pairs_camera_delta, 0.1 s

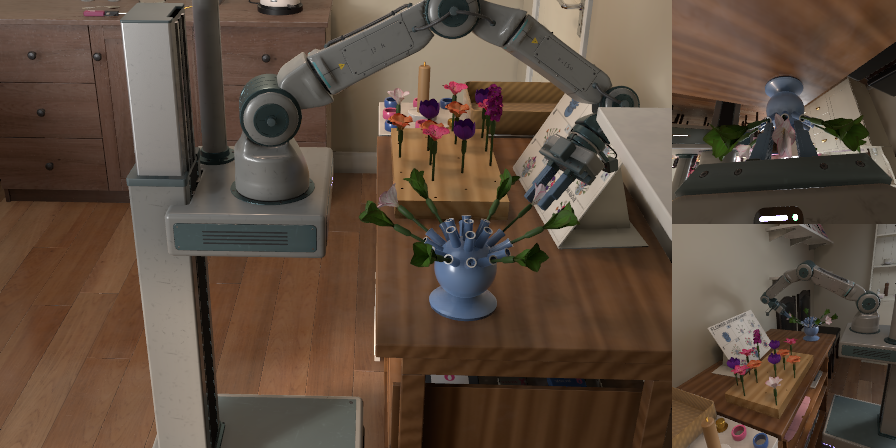R 376 -47 1662, -64 77 2, 47 41 -78, 28. Base. Camera 889, 0 -89 -45

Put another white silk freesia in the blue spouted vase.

position x=-5 y=+5 z=+0 grip=-9 | base forward=+0 left=+0 turn_left=+0.0
